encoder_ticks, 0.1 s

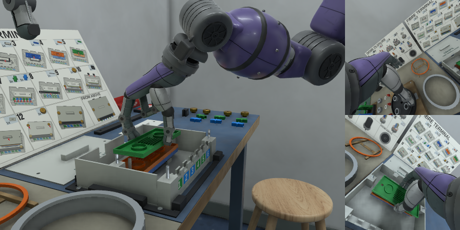R joints 36 4 -54 99 -10 -87 53, 423 61 68, 0 0 -100, 100 1 0, 54, tips 14 7 124, 24 76 125, 6 75 125, -10 42 57. L joints 64 91 -57 125 62 -55 43, 411 353 255, 0 0 -100, -100 0 0, 96, tips 15 12 123, 21 -106 124, 4 -106 125, -13 -107 122. Torso joints 510. Base. Camera 153 520 245, 41 -87 -25, -90 -43 -1
2457,2088,1437,3172,1936,1060,2653,54,14,7,124,24,76,125,6,75,125,-10,42,57,2778,3082,1398,3468,2751,1427,2542,96,15,12,123,21,-106,124,4,-106,125,-13,-107,122,510,0,0,2048

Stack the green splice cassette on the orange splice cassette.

2462,2086,1441,3166,1940,1063,2650,39,14,17,124,23,74,125,6,68,123,-10,43,56,2778,3081,1398,3468,2751,1427,2542,96,15,12,123,21,-106,124,4,-106,125,-13,-107,122,510,0,0,2048
